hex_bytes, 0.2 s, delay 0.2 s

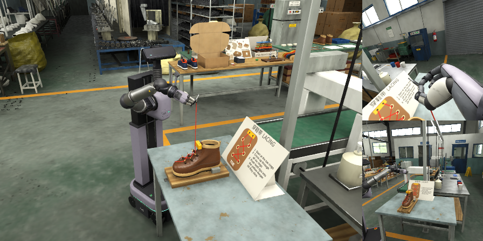R 76 511 1256, 84 47 27, 30 0 -95, 0, tips 13 33 90, 16 44 93, 6 38 52, -9 36 47. Base. Camera 968, 0 44 90, 100 1 0

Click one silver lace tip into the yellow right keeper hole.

6458DF8FA8715DD77DFEF7F47DC80D7F1826819800800800800800800800800800
